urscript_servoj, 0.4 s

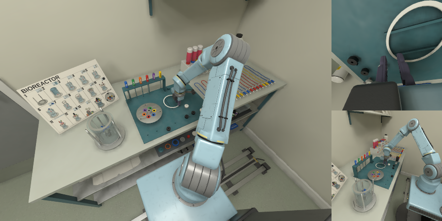R joints 48 47 34 111 -56 42 -84, 504 -193 53, 0 0 -100, 100 -2 0, 21. Torso joints 528. Base. Camera 8 150 710, 56 -28 -78, -45 -89 0
servoj([0.8370, 0.8284, 0.5990, 1.9318, -0.9776, 0.7295, -1.4582])
rq_move(180)
set_torso([0.528])
set_base([0.000, 0.000, 0.0000])

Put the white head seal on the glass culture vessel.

servoj([0.8499, 0.8385, 0.5996, 1.9201, -0.9843, 0.7332, -1.4981])
rq_move(178)
